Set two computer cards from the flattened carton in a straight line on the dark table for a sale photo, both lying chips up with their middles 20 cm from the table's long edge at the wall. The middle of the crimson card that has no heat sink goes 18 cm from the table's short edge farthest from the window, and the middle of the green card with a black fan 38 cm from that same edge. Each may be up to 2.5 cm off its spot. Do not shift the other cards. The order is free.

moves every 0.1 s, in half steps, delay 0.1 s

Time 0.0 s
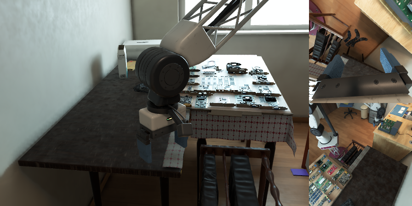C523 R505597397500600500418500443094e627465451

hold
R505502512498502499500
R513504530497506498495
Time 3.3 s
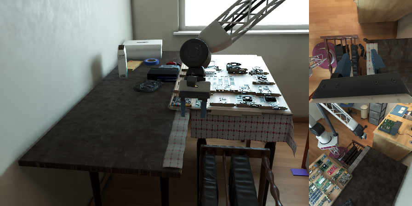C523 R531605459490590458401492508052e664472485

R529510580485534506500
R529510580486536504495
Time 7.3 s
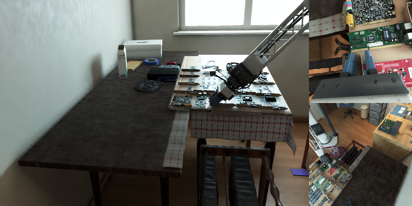C523 R568643573433573512518500598024e688493502

R500500500
R500500500501500498476
R500500500
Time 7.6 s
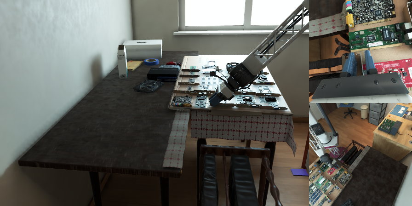C523 R568643573433573513518500598024e688494502

hold
hold
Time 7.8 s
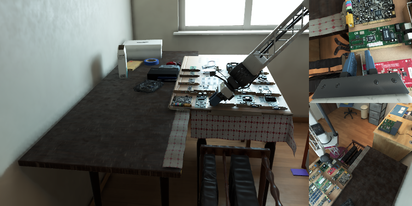C523 R568643573433573513518500598024e688493502

hold
hold
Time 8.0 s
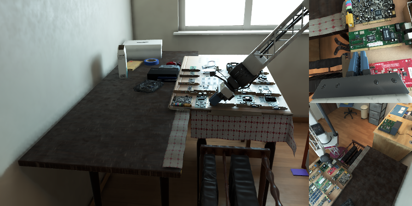C523 R568643573433573513518500598001e688493502

R500494500
R500484500
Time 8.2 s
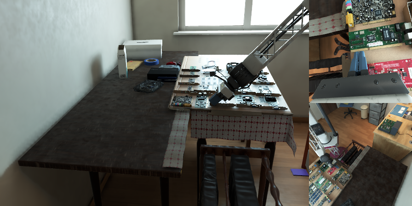C523 R568643573433573513518500598000e688493502

R498470499
R497456498
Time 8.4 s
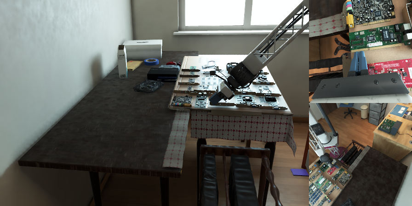C523 R568642573433573513518500598000e688492501

R495454497
R490464497
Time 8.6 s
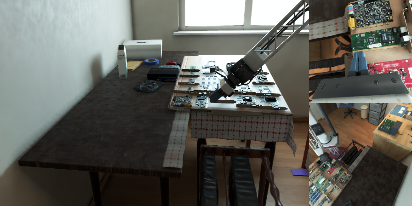C523 R567637573433573513518500598000e689489501

R490478497
hold
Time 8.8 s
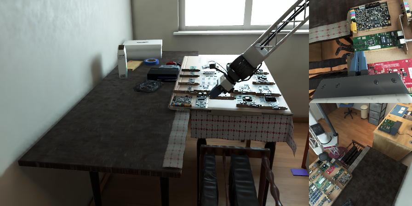C523 R566633572433573513518500598000e689485501

hold
hold
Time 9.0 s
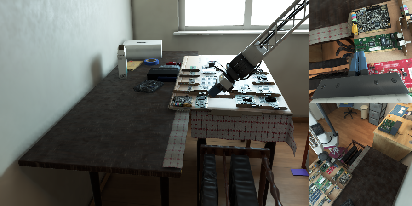C523 R566632572433573513518500598000e689484501

R476496489
R449494476
